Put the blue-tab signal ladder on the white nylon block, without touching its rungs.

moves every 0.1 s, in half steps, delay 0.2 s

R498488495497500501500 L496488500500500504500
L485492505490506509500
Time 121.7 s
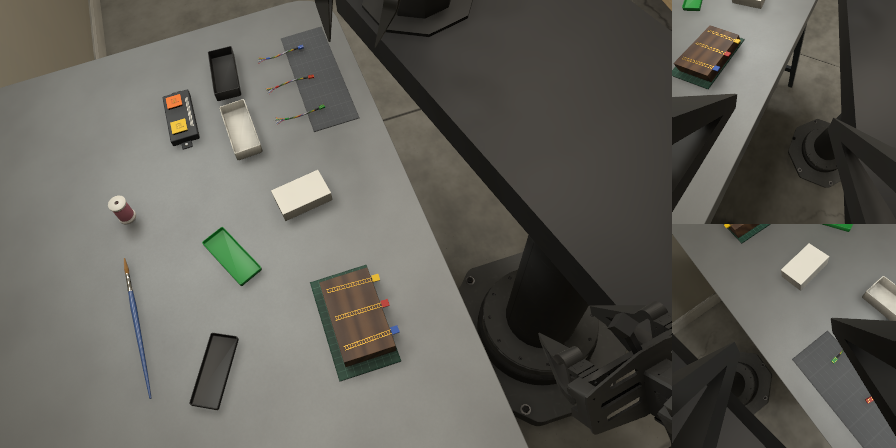C559 R486654418482575436402495521066 L541654308461561569590511542066

L467498512475518513500
L450502520459530520500
L441506527449538524500
L439508526443540526500
L437508526443540526493
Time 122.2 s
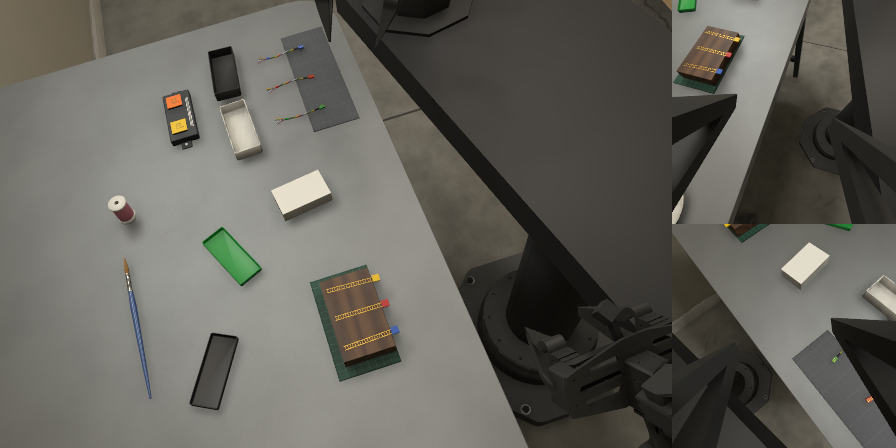C559 R486654418483575436402495521066 L537656309464568564593520531066

L436508523443540526500
L436508523443540526493
L434508522443538526500
L436508523443538526493
L434506522443538526500
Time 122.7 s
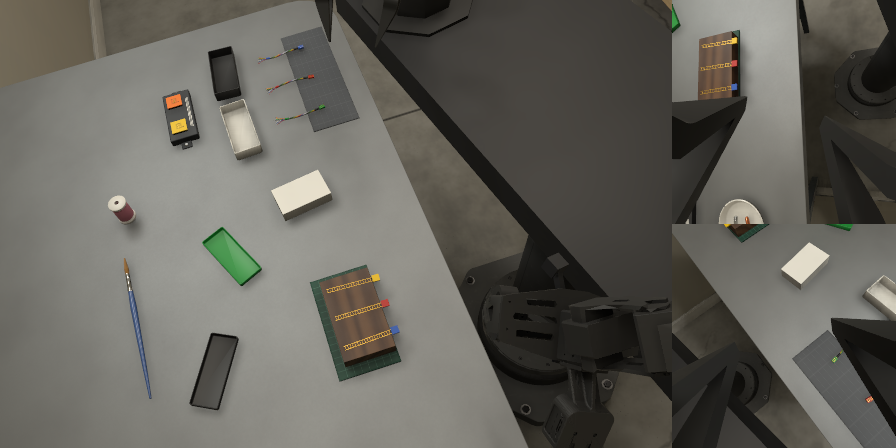C559 R486654418483575436402495521066 L527661314468584544592539494053

L434506522443540528493
L434506522444540529500
L435508520444540529494
L435508520445538527500
L435510520445538527493
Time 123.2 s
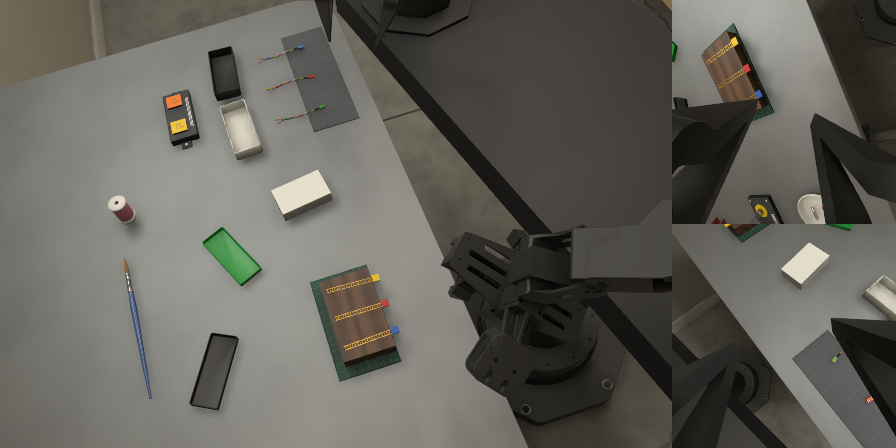C559 R486654418483575436402495521066 L516666318463591518579541454033

L437512521445540527500
L438514519444540529496
L443520517443540526500
L451530514444540524500
L459532511445540522500
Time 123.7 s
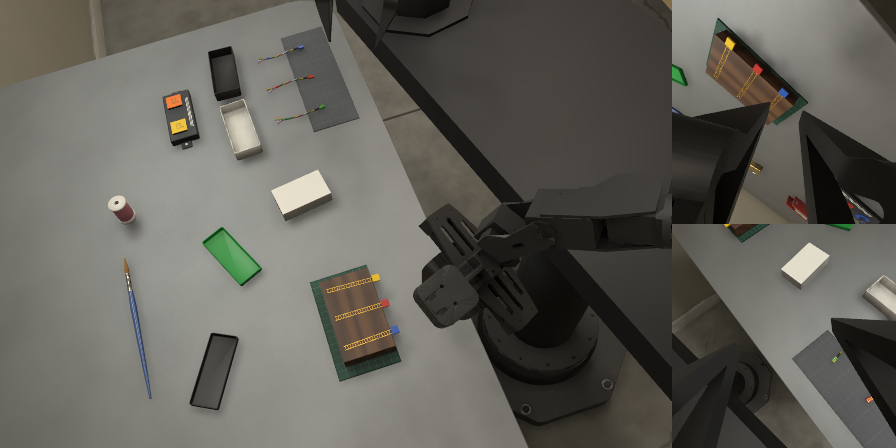C559 R486654418483575436402495521066 L506672320451587495556527422022

L464530509452536521500
L474524504463530517500
L481512503475520513500
L488502503485512509500
L492494503
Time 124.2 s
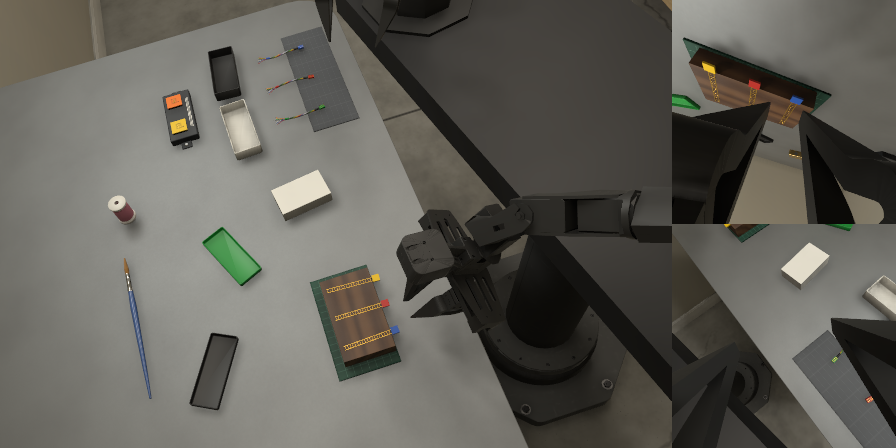C559 R486654418483575436402495521066 L499680321438576481534504406022

hold
hold
L487492495498500504500
L476496485496496505500
L468502478494494504500
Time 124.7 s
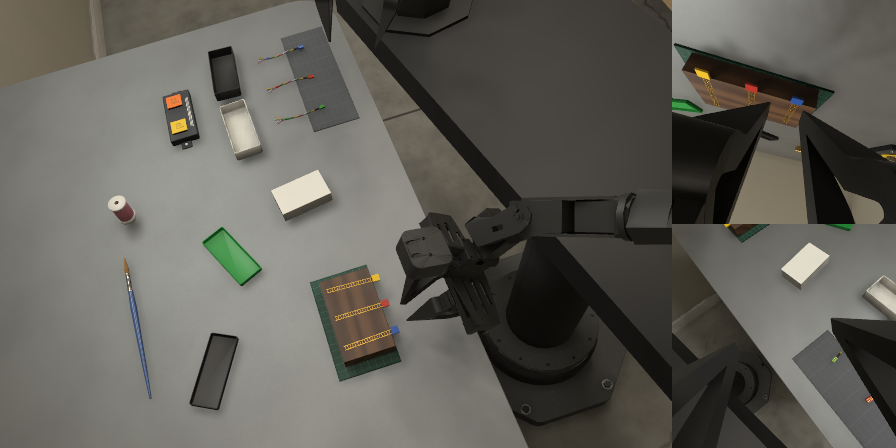C559 R486654418483575436402495521066 L498681321436574479531500405022

L465500474493494506500
L469498480
L474496489
L478492495
L481488499
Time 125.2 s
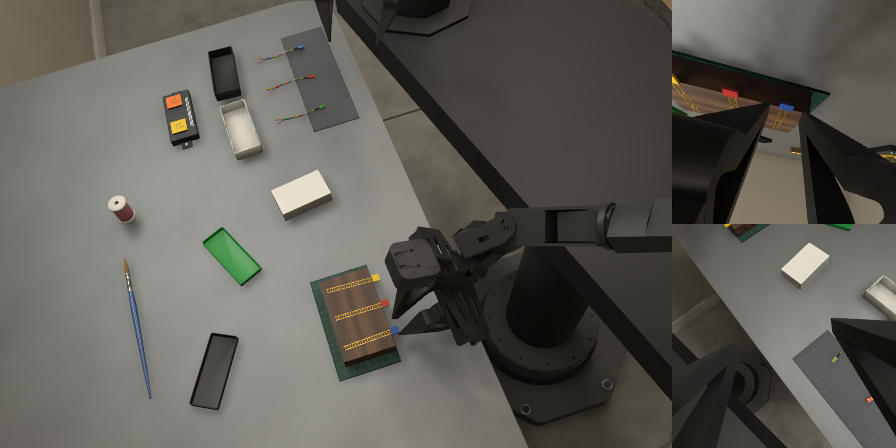C559 R486654418483575436402495521066 L495685317437573474533495406022

hold
hold
hold
L487478501504498506497
L488478502
L488478502502500505497
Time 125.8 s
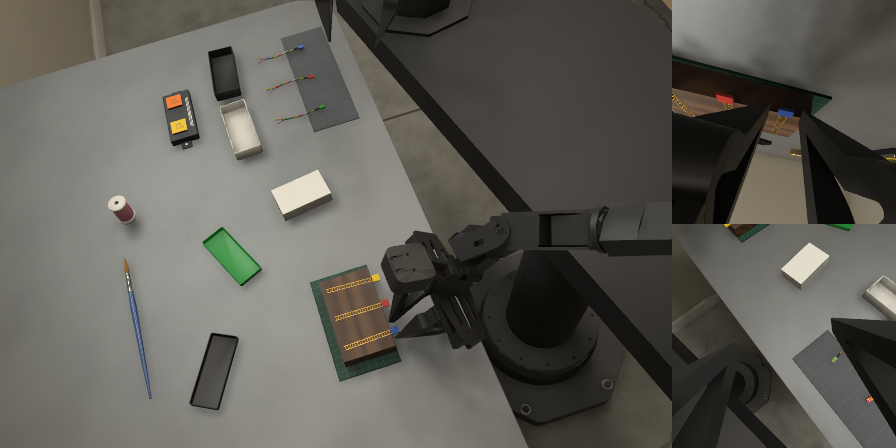C559 R486654418483575436402495521066 L494686317437573474533495406022

hold
L489478500502500505497
hold
L489478500502500505497
hold
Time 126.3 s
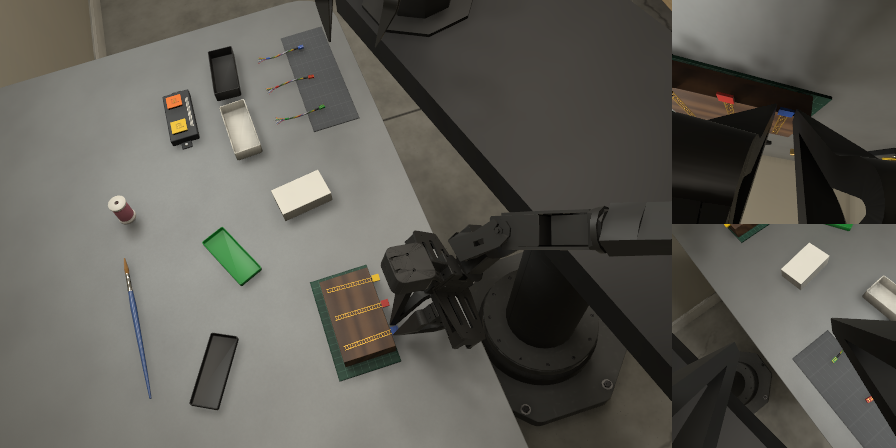C559 R486654418483575436402495521066 L494686317437573474533495406013

L489478500502500505497
hold
hold
L488474503
L486448518503502508500
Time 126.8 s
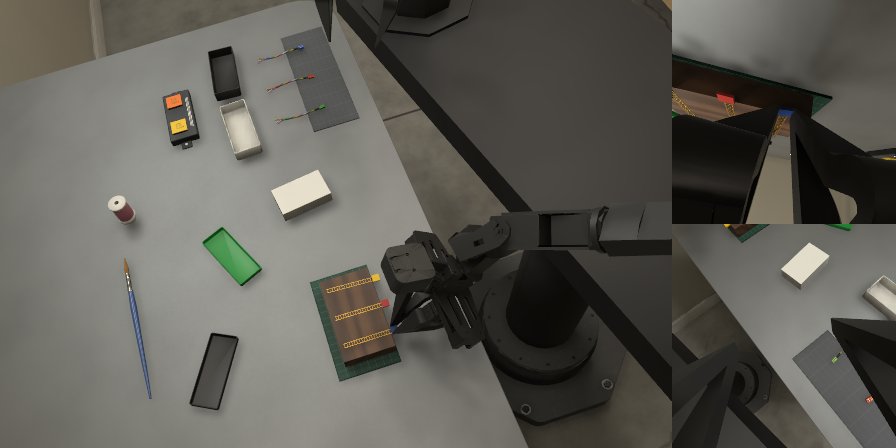C559 R486654418483575436402495521066 L494686317437573474533495406009

L479424539503506508500
L470422570501516507500
L462432601502524505500
L454448624503530503500
L450466633504532502500
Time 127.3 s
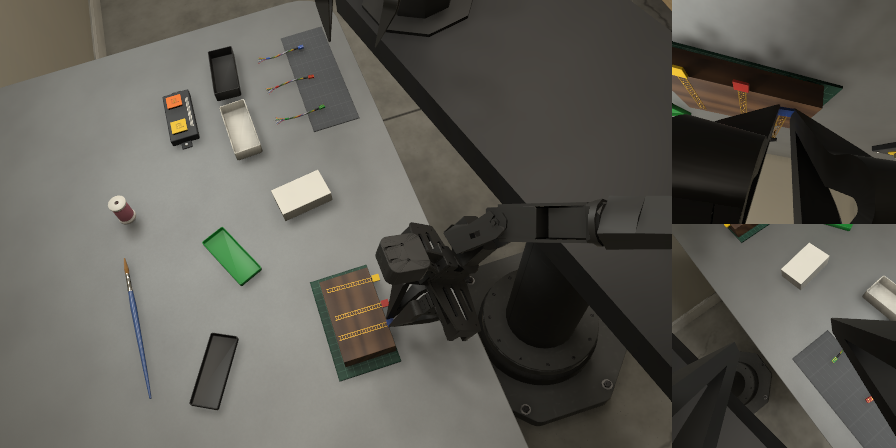C559 R486654418483575436402495521066 L492683320437573475531494405009

L446470638506532502500
L445470640507532503500
L445474640507534503500
L448478639506534502500
L449484635506532502500
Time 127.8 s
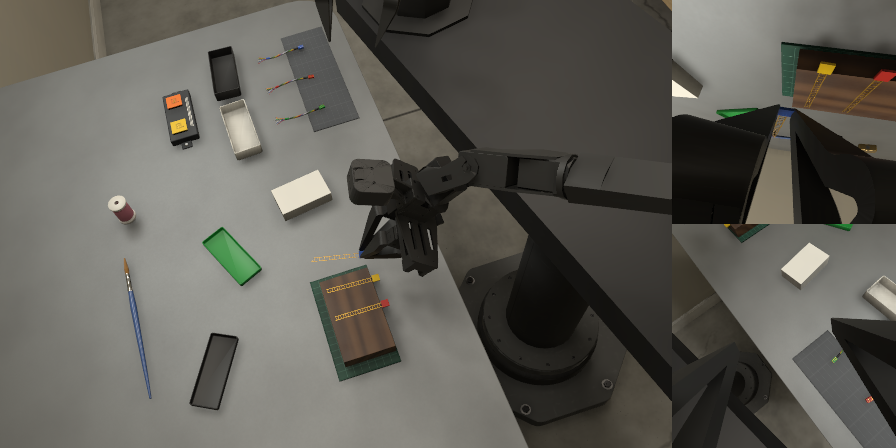C559 R486654418483575436402495521066 L484678344434574489510494401009

L454488628507530503500
L463492608507526505500
L471494583507518505500
L480490552
L485484531
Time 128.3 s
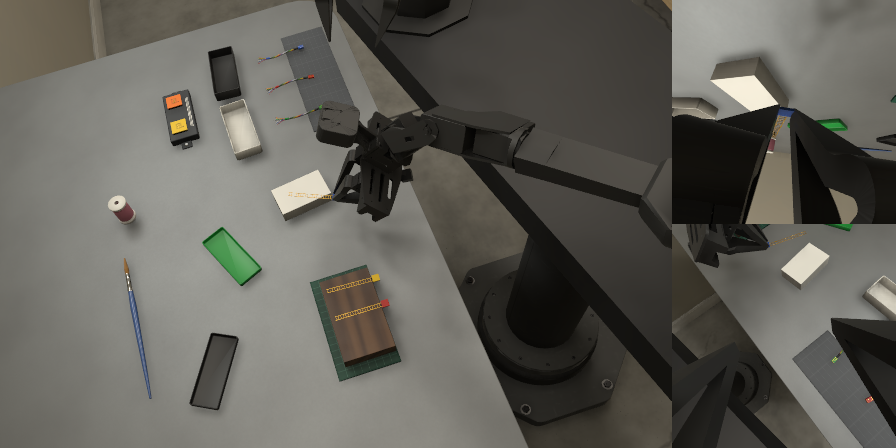C559 R486654418483575436402495521066 L475681368435576505488496401009

hold
L493472512504502506500
hold
hold
L493480501504502502500
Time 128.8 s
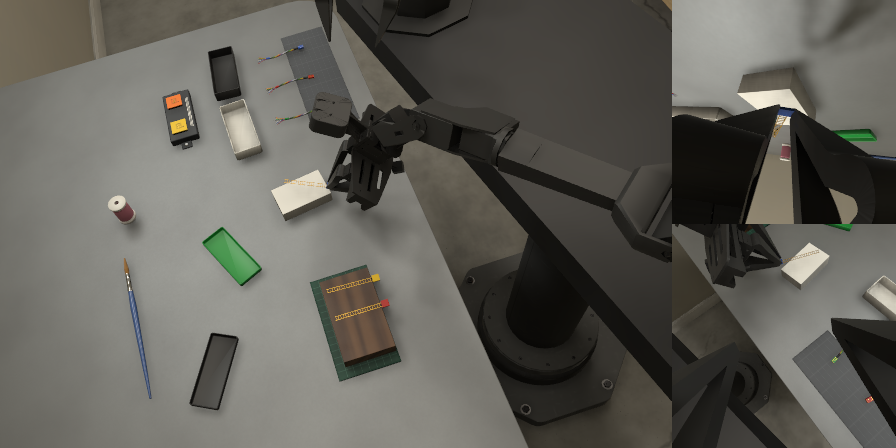C559 R486654418483575436402495521066 L473684374435576508484497401009

L491492496503502497500
L488498493
L487496490503500497500
L487490490
L492486494
L492482499
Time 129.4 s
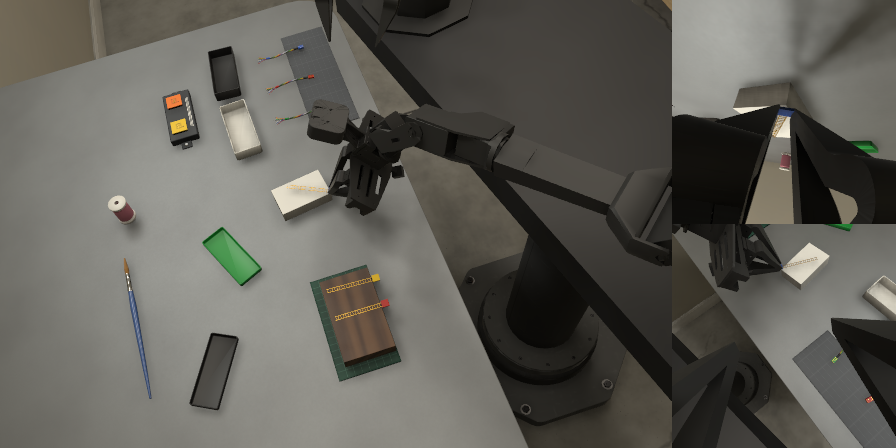C559 R486654418483575436402495521066 L473687374438578509483497401009

hold
L494482498501498503500
hold
hold
L494482498503498503511
hold
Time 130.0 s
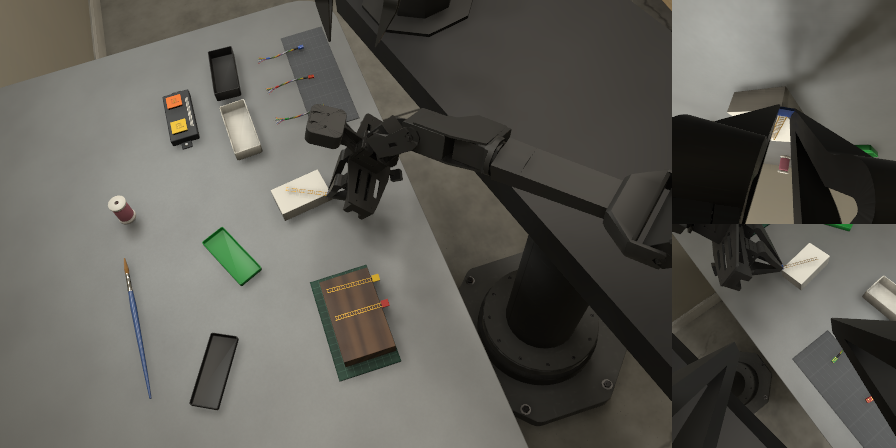C559 R486654418483575436402495521066 L473688373439579509483498401009

hold
hold
L494474500
L503448503504500506500
L515418506505502509500
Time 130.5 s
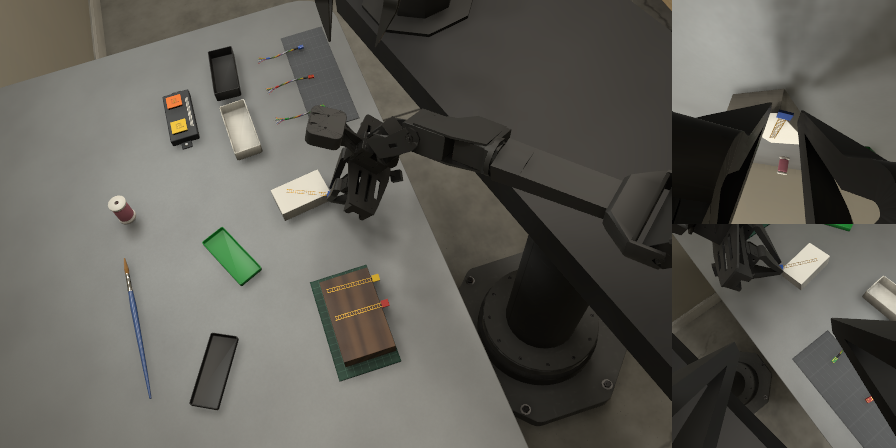C559 R486654418483575436402495521066 L473689373439579509483498401020

L526390505
L529354508
L533342510506502511500
L533348505
L524360504507502509500
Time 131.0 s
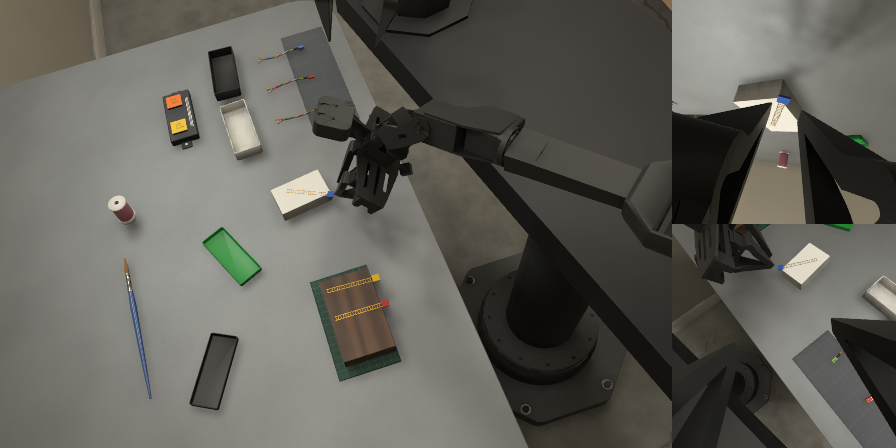C559 R486654418483575436402495521066 L477682372439579509483498402020

L516376504
L508402506
hold
hold
L499428508
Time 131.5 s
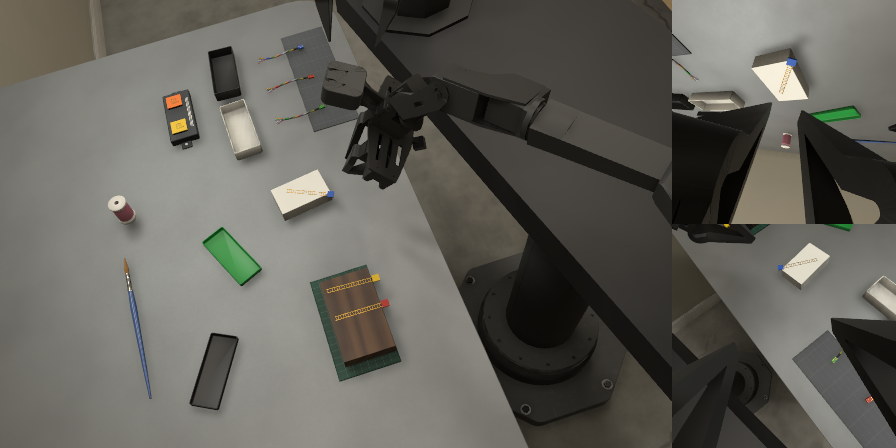C559 R486654418483575436402495521066 L481669372440579509483498402020

hold
hold
hold
hold
hold
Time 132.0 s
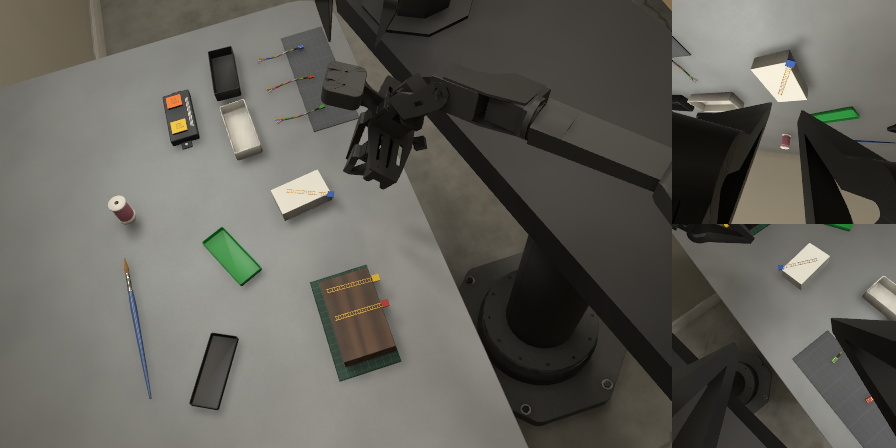C559 R486654418483575436402495521066 L481669372440579509483498402020

hold
hold
hold
hold
hold
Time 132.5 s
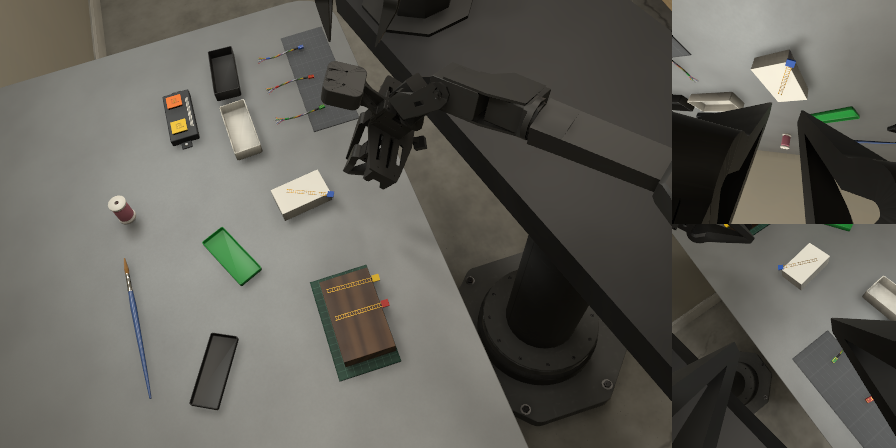C559 R486654418483575436402495521066 L481669372440579509483498402020

done
